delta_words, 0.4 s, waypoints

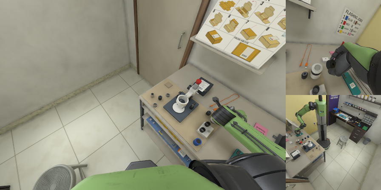R 472 586 264, 22 94 26, 97 -22 -1, 28, tips 15 24 124, 24 68 126, 6 67 125, -10 43 56. Base. Camera 801, 0 82 58, 100 0 0

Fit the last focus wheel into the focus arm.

R down 9 away 14 tipaway 2 ccw 2 tipleft 2 close 15t501510498i500493498m501496499r500500500 B500500500
